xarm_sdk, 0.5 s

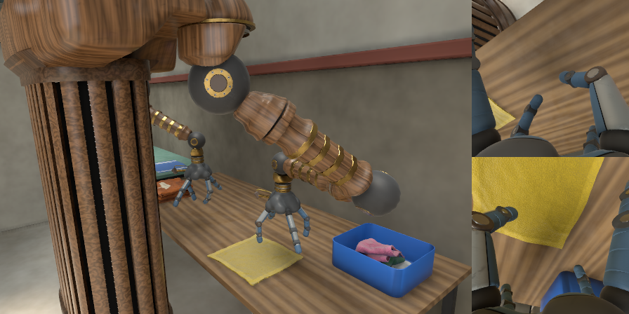R 505 -30 95, -1 0 -100, 89 -46 -1, 162, tips 0 -89 179, 145 0 158, 0 92 179, -146 0 157. L 444 443 135, -1 1 -100, -19 98 1, 53, tips 0 36 179, 146 0 157, 0 -36 179, -144 0 159. Base. Camera -314 -770 649, 62 76 -22, 77 -64 -4
right.set_servo_cartesian([504.7, -30.2, 94.8, -179.5, 0.1, 62.6])
right.set_gripper_position(703)
right.move_thumb(0.0, -89.2, 179.3)
right.move_index(145.1, -0.1, 158.5)
right.move_middle(-0.3, 91.9, 179.0)
right.move_ring(-146.5, 0.1, 157.0)
left.set_servo_cartesian([443.7, 442.9, 135.0, 179.5, -0.5, -169.1])
left.set_gripper_position(230)
left.move_thumb(0.0, 36.3, 178.7)
left.move_index(145.7, 0.2, 157.2)
left.move_middle(-0.1, -36.2, 178.7)
left.move_ring(-144.2, -0.1, 159.3)
base.move(0.0, 0.0, 0.0)

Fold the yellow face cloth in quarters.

right.set_servo_cartesian([513.2, -38.3, 89.3, -179.0, 0.2, 62.5])
right.set_gripper_position(622)
right.move_thumb(0.0, -80.0, 179.3)
right.move_index(146.6, -0.1, 157.8)
right.move_middle(-0.3, 81.8, 179.0)
right.move_ring(-146.4, 0.2, 157.1)
left.set_servo_cartesian([457.7, 400.1, 130.9, 179.0, -0.4, -159.6])
left.move_thumb(0.0, 35.8, 178.7)
left.move_index(145.5, 0.2, 157.5)
left.move_middle(-0.1, -36.3, 178.7)
left.move_ring(-146.5, -0.1, 157.1)
